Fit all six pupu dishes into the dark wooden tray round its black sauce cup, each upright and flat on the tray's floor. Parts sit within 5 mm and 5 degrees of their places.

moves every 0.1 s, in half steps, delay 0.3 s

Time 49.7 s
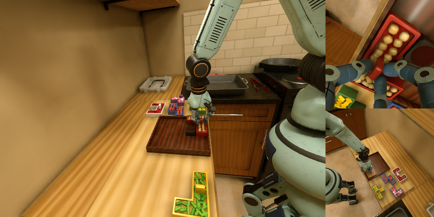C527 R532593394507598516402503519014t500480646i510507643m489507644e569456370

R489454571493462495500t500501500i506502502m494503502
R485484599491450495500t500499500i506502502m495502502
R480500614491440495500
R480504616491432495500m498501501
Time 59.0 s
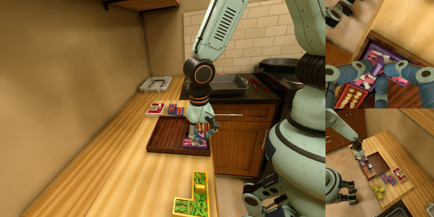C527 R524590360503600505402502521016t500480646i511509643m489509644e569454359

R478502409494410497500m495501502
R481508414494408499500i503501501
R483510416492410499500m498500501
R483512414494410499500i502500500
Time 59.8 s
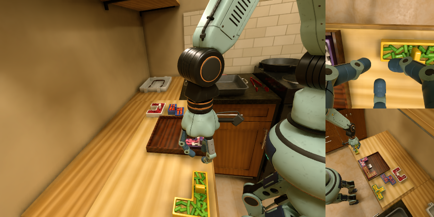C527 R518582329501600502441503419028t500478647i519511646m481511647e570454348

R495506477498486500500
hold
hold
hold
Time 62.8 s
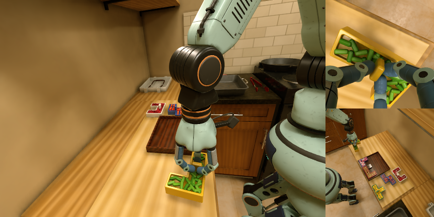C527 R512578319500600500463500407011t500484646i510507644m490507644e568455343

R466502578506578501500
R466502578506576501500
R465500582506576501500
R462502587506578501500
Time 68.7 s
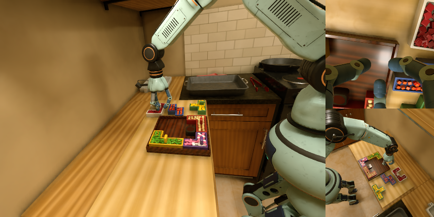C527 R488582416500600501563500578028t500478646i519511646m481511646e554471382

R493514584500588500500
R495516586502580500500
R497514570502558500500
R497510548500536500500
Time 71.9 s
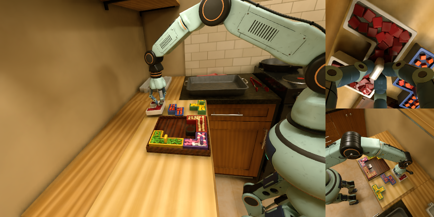C527 R486589446500600500598500481010t500483646i509506644m491506644e549488400

R519484446498424498500
R518494448496422497500
R518498450496420497500
R515498454496422497500
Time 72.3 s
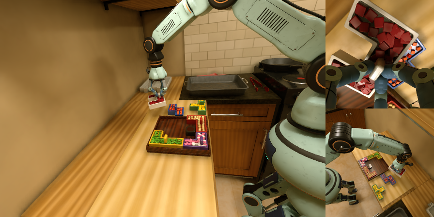C527 R489576438501600500598499521008t500483646i507507643m492507643e553477393

R515498456494422497500
R515498458494424497500
R517500458494422497500i497494498m504494497
R515500458494422497500
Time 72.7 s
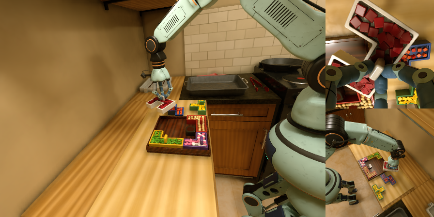C527 R493575427503600500569498572008t500483646i507507643m492507643e556471388

R515500458494422497500
R515498456492420499500
R515498456492422499500
R515500456492424499500
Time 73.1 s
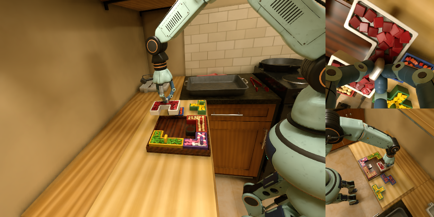C527 R496576418506600499518500598008t500483646i507507643m492506643e558468383

R515500454492422499500
R518500452490422496500i498493497m503494497
R518498450490422496500
R521500445490422498500
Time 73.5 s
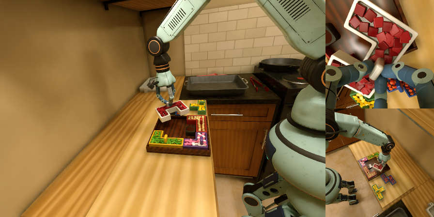C527 R499576409508600499460504592008t500483646i507506643m492506643e560464379

R521504441490424498500t500510496i496496497m504496497
R519516446492438499500
R515532454494454499500
R511538471496476499500
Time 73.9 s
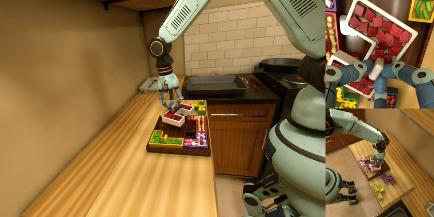C527 R503576397510599498416510553008t500482646i507506643m492506643e562461374

R506534489
R502520498t500511496i495494497m505494497
R500506500
hold
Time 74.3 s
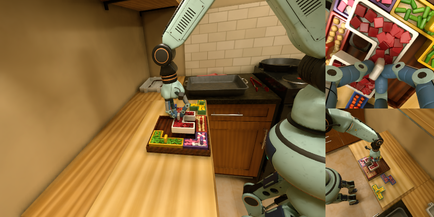C527 R507582388512599498403512520008t500483646i507507643m493507643e561461371

hold
R500500502498500498500
R499502504497500495500
R499506504
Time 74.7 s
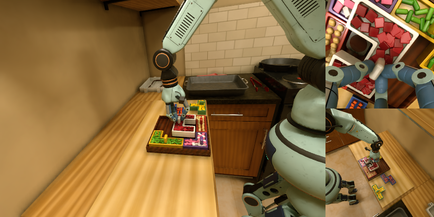C527 R507585388512599498403512520008t500483647i507507643m493507643e559462372

R498508502
R500512500
R500514498
R502516498
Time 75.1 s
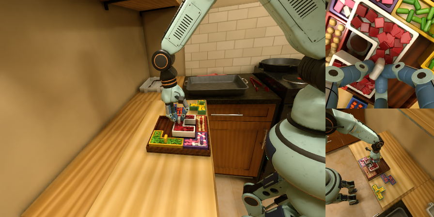C527 R507586388514599496403514520008t500483647i507507643m493507643e558463372

R502516498500498500500
R502516500
R500516500500500500500
R498512500500502500500
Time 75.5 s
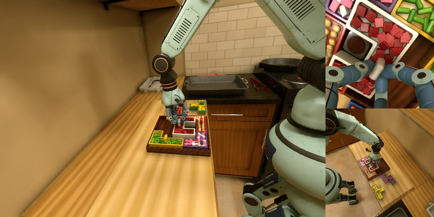C527 R507589388514599496403514520008t500483647i507507643m493507643e557465373

R498506500
R500502500
hold
hold
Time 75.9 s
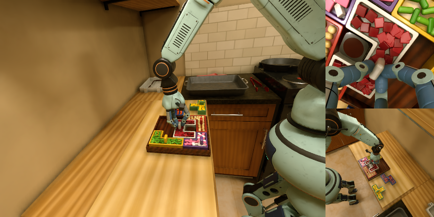C527 R507593388514599496403514520008t500483647i507507643m493507643e555467373

hold
R500500500t500509495i496495497m504495497
Rt500504497i502498500m498498500
Rt500498499i509502502m492502502
Rt500496500i511503503m490503503
Ri511503503m489503503
hold
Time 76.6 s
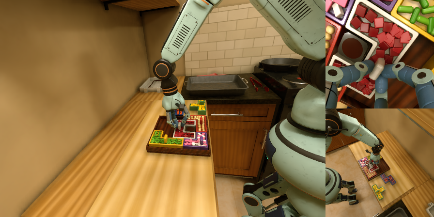C527 R507593388514599496403514520009t500483646i507507644m492507643e554467374

Ri502501501m497501501
Rm500501500
Rm501500500
hold
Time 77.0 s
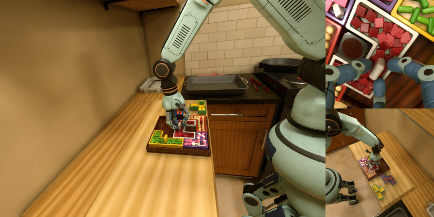C527 R507593388514599496403514520026t500479647i518510646m481510646e554467374

hold
R500484500t500498500i502501500m498501500
R502464502500502500500
R510444514502512500500
R520436529504528501500
R539454559506546503500
R558482584510562504500
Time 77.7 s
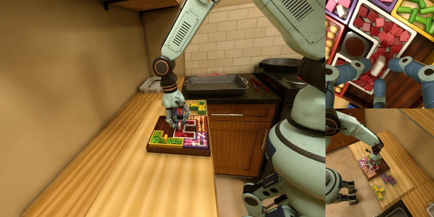C527 R507589388514599496403514521028t500478647i519511647m481511646e556465373

R566500595510576504500
R566506595510582504500
R564506595510584504500
R564506595510586504500
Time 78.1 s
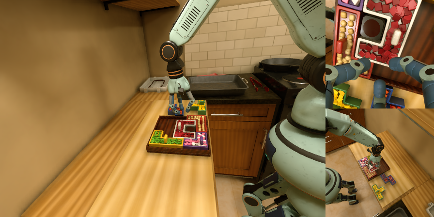C527 R513580397511599496412511545030t500477647i520511647m480511646e566459376

R566510595507586505500
R564514595507580505500
R559518586506566503500
R553520575504550503500
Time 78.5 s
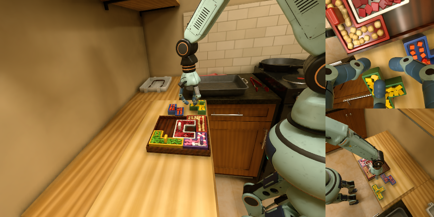C527 R529581421505600497462504592030t500477647i520511647m480511646e573457383

R537516558504534503500
R524510538502520500500
R512504516
R503502505
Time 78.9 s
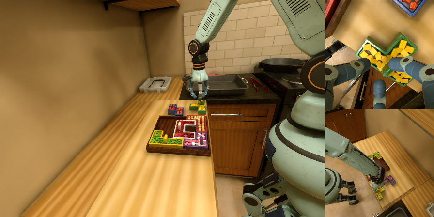C527 R542585439500600499512501599030t500477647i520511647m480511646e577459392

R500500500502500500500
R500500500
hold
R500502500
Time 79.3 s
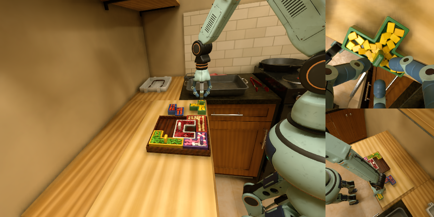C527 R545586445500600499520501598030t500477647i520511647m480511646e578460395

R500512500
R502524500
R502530502
R502532502t500504500i496498500m504498500
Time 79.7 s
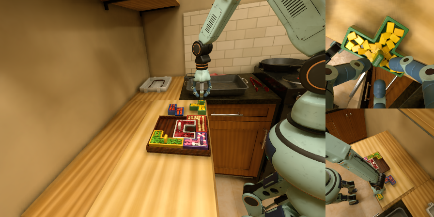C527 R545587445500600500521500598030t500477647i520511647m480511646e578460395

R502530500
R500526498t500502499i497498499m502499499
R500516500t500506498i492496497m507496497
Rt500502499i497498498m502499499
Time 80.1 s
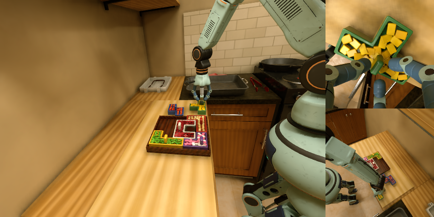C527 R546593445500600500521500598026t500479647i519511647m481511646e576463398

Rt500506499i493496497m507496498
Rt500508497i490494495m510494496
Rt500509496i489493494m511493494
Rt500510496m509493495
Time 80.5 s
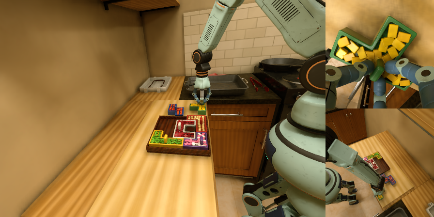C527 R546596445500600500521500598018t500483646i514508645m485509645e575465400

Rt500510495i494493496m506493496
Ri495493497m504493497
Rt500510495i496492497
hold
R500498500
R500484500
R500464500t500511495i497491497m503492497
R498438498
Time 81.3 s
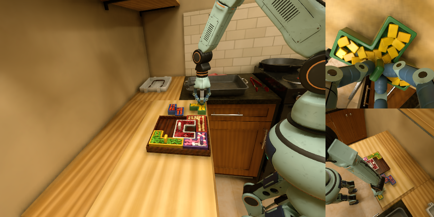C527 R546596445500600500521500598010t500484646i509507644m491507644e575465400

R491416493500494500500
R465418476496468499500
R440434458494440499500
R428464452494428499500i498492497m502492497
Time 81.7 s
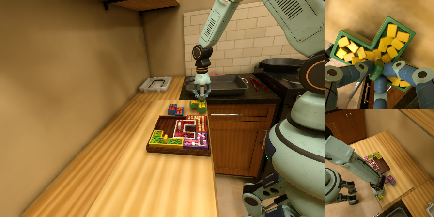C527 R546589445500600500521500598010t500483646i509506644m491507644e577461396

R429488450494424501500
R431500451491422503500
R434502453491422503500m501492498
R434502455491424503500
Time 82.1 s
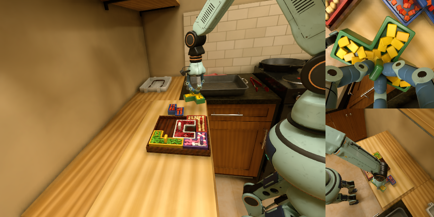C527 R537575438500600498490502600010t500483646i509506644m491506644e578457388

R432502453491426505500
R427502448491424507500t500510495i492495495m507495495
R425504448493426507500
R434518453493444505500
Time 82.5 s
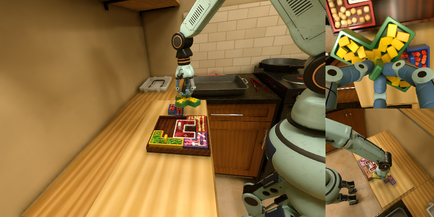C527 R520575427503600493432507573010t500483646i509506644m490506644e571460386

R447534461495462505500
R469540477497480504500
R487534492
R498520500
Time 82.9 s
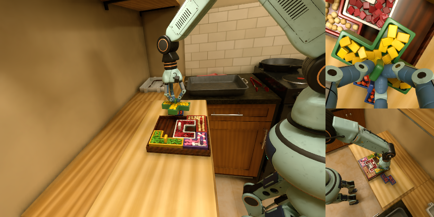C527 R505577416504599489404507529008t500483646i507507643m492507643e562465385

hold
hold
hold
R500502500500498498500
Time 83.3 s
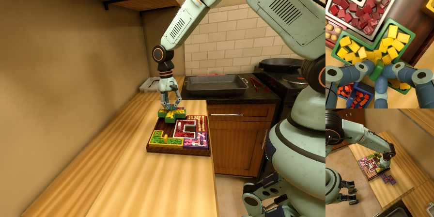C527 R500585412504599489402506520008t500483646i507507643m492507643e557469385

R500506502503498496500
R500508502
R500508500500500498500
R500512498
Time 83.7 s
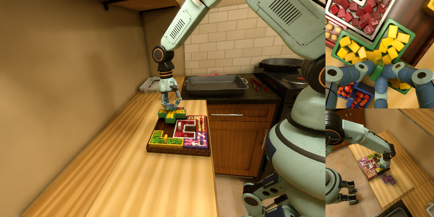C527 R501585413504599489402506519008t500483646i507507643m492507643e557469385

R500514498
R502516498
R505518497
R502518498
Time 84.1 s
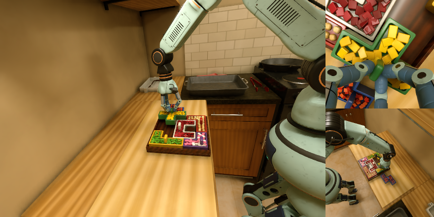C527 R500588413506599490402508519008t500483646i507507643m492507643e556470386

R500516500
R500512502
R500506502
hold
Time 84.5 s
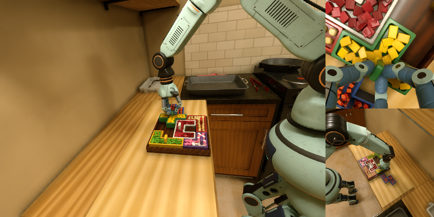C527 R501592412506599490402508519008t500484646i507507643m492507643e554472386

R500500500
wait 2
R500500500t500507497i496495497m504496498
Rt500503499i499498499m501499499
Rt500499500i501501500m499501500
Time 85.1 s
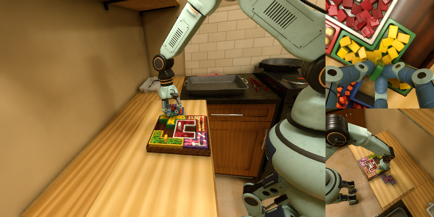C527 R501593413506599490402508519009t500483646i507507643m492507643e554473387

Rt500497500i503501500m497501500
Ri502501500m498501500
hold
Rt500500499
Rt500501500
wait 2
R500484500t500498500i502501500m498501500
R500466502
R502448510502500500500t500498500i503501501
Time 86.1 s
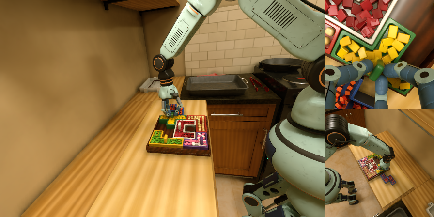C527 R501593413506599490402508519013t500481646i509509643m490509643e553473387

R506438527504498503500t500498500i506502502m495501502
R515458559507498505500i507502502m494501503
R523490589509498505500i507501502m494502503
R522514593509498505500m495501502
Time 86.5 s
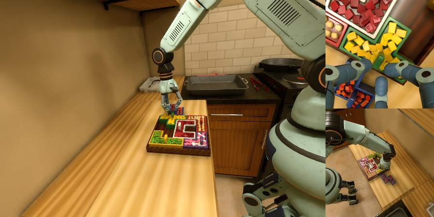C527 R501587414505599490402507519017t500479646i511510644m489509643e556470386

R518524582510498504500m497501501
R513522557508498503500
R509516536
R505510519
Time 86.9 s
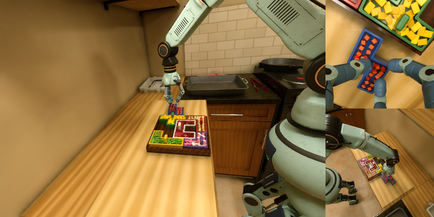C527 R505583432501600497402502518027t500478646i518511646m482511646e560469390

R501504506502500500500
hold
hold
hold
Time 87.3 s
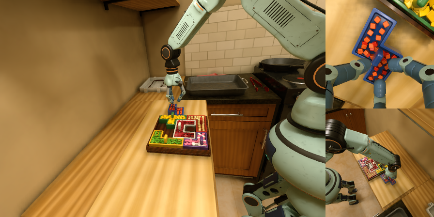C527 R507586439500600499401500517028t500478646i519511646m481511646e560472395

R500512500
R500526500
R500532500
R500532500t500504500i497498500m503498500
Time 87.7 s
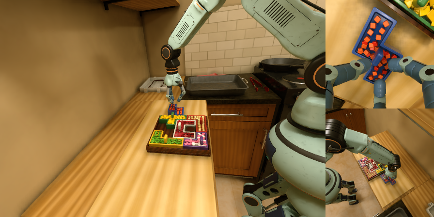C527 R507586439500600500401500517028t500478646i519511646m481511646e560471395

R500532500t500502500i497498499m503498499
R500528500t500503500i497499500m503498500
R500516500t500502499i496498498m504498498
Rt500501501i500500501m501500501
